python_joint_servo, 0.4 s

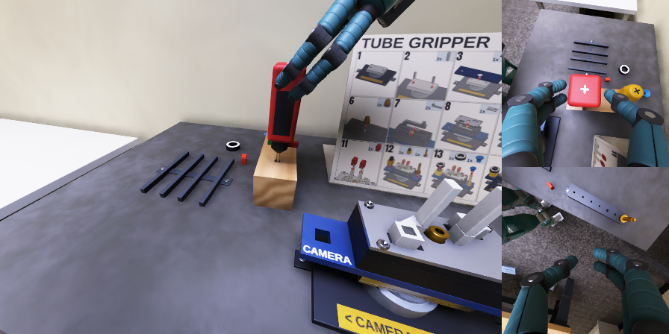R joints 77 96 -47 124 111 -99 83, 330 -329 274, -1 -1 -100, 85 -53 0, 22, tips 0 -20 145, 12 19 146, -12 20 147. L joints 104 47 -91 92 -70 115 100, 394 212 207, -36 50 -79, 81 58 0, 55, tips 0 37 145, 12 -36 147, -12 -36 147. Torso joints 485. Base. Head 46 34. Camera 170 63 240, 57 59 -57, 72 -70 0
right.servo_j([1.345, 1.670, -0.822, 2.156, 1.944, -1.731, 1.440])
right.gripper.move(0.022)
right.move_thumb(0.000, -0.020, 0.145)
right.move_index(0.012, 0.019, 0.146)
right.move_middle(-0.012, 0.020, 0.147)
left.servo_j([1.816, 0.820, -1.587, 1.605, -1.223, 2.000, 1.744])
left.gripper.move(0.055)
left.move_thumb(0.000, 0.037, 0.145)
left.move_index(0.012, -0.036, 0.147)
left.move_middle(-0.012, -0.036, 0.147)
torso.move(0.485)
base.move(0.000, 0.000, 0.000)
head.move(0.800, 0.601)

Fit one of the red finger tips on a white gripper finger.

right.servo_j([1.344, 1.670, -0.823, 2.156, 1.944, -1.730, 1.440])
right.move_thumb(0.000, -0.019, 0.146)
left.servo_j([1.881, 0.816, -1.646, 1.592, -1.175, 1.978, 1.720])
left.gripper.move(0.056)
